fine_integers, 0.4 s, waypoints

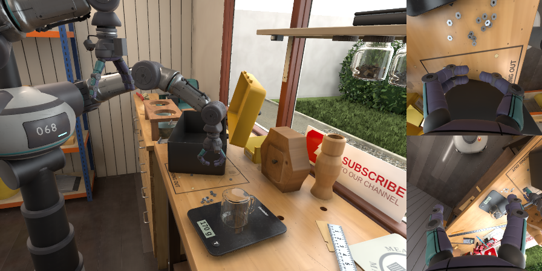R 325 23 357, 0 0 -100, 0 100 0, 83, tips 0 -50 96, 8 49 97, -8 49 97. L 437 284 88, 0 0 -100, -85 -52 0, 12, tips 0 12 84, 8 -12 85, -8 -12 85. Camera 722 -346 462, -42 83 -37, 89 46 3
32473,2263,35722,26,-31407,-7,8320,0,-4983,9610,760,4899,9687,-760,4899,9687,43721,28409,8848,-27430,15312,77,1243,0,1200,8424,760,-1181,8460,-760,-1164,8453

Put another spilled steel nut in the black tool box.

32453,2277,35727,25,-31410,-10,8320,0,-4982,9610,760,4898,9687,-760,4898,9687,43877,28320,1264,-27818,14584,26,1215,0,1165,8428,760,-1189,8454,-760,-1122,8447
